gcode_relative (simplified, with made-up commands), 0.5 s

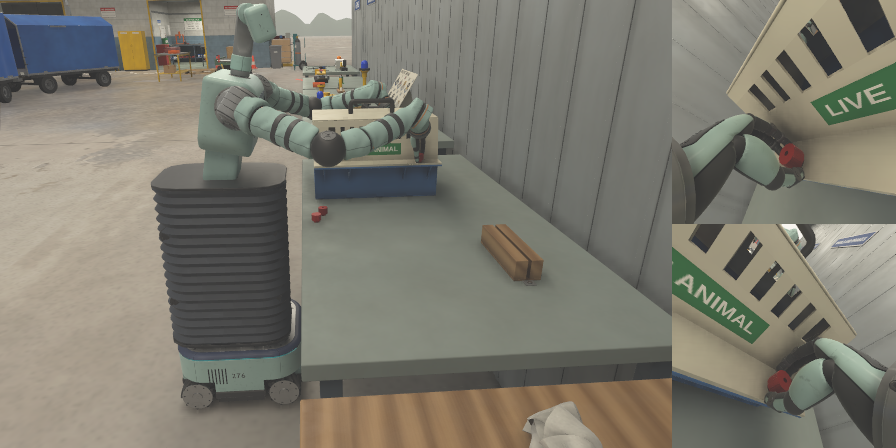R 623 -153 145, 9 21 -97, 36 91 23, 30, tips 12 19 104, 18 61 105, 4 62 105. L 629 186 145, 15 -17 -97, -65 73 -23, 29, tips 13 -19 104, 18 -62 106, 3 -59 105. Base. Camera 284 -1614 507, 5 93 -37, 100 -6 -2

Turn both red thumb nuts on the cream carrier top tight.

T1 G91 G1 X1.7 Y-0.2 Z0.2 A0.1 B0.3 C30.3 S30.6
T2 G91 G1 X1.0 Y-1.6 Z1.1 A-0.4 B-0.4 C30.0 S31.0
T2 M100 (thumb) -0.3 1.4 -0.1
T2 M100 (index) -1.0 0.4 0.2
